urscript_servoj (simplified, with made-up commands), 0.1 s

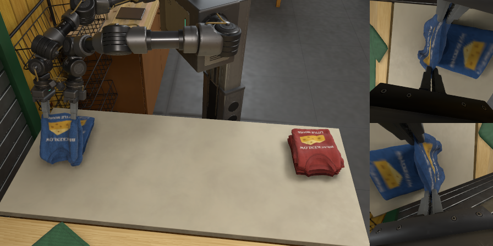R joints 90 0 -117 42 -49 22 -4, 720 -49 177, 20 29 -94, 50 79 35, 6. L joints 96 -19 -127 56 -72 6 133, 621 12 177, 28 28 -92, -49 -78 -39, 5. Torso joints 828. Base. Camera 726 1221 1205, -33 -64 -69, -89 46 0
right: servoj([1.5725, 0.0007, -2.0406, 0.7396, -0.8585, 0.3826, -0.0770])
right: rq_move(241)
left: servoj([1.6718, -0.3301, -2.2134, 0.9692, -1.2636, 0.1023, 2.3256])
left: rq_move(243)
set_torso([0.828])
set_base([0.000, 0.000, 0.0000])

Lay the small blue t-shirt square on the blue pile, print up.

right: servoj([1.5686, -0.0078, -2.0764, 0.7378, -0.9007, 0.3882, -0.0833])
right: rq_move(245)
left: servoj([1.6488, -0.3214, -2.1825, 0.9788, -1.2353, 0.0991, 2.3358])
left: rq_move(245)
set_base([0.000, 0.000, 0.0002])
